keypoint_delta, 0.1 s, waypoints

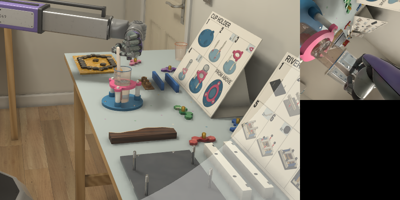R -90 473 1584, -70 2 -71, 71 0 -70, 0, tips 17 37 104, 19 58 104, 7 33 70, -8 29 64, -17 31 56. Base. Camera 659, 2 37 93, 100 -4 0

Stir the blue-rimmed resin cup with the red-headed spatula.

R508500497497500503503500497t499502499i501494496m500500500r500500499l501500501 B500501500
